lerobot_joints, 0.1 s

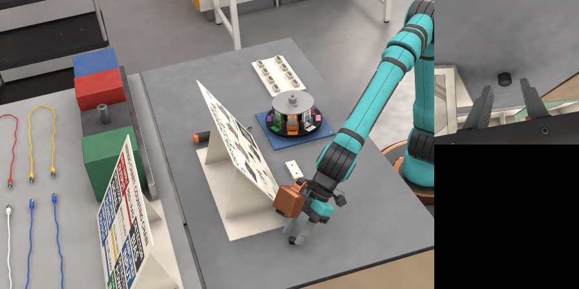R joints -53 11 100 -23 31 34, 600 638 888, 54 38 -75, -58 82 0, 40. Camera 632 1678 2041, 10 -78 -62, -99 -3 -12
{"j1.pos": -52.9, "j2.pos": 11.5, "j3.pos": 99.6, "j4.pos": -23.4, "j5.pos": 30.9, "j6.pos": 33.6, "grip.pos": 37}

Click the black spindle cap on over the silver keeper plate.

{"j1.pos": -52.9, "j2.pos": 11.7, "j3.pos": 100.2, "j4.pos": -23.9, "j5.pos": 30.1, "j6.pos": 34.2, "grip.pos": 37}
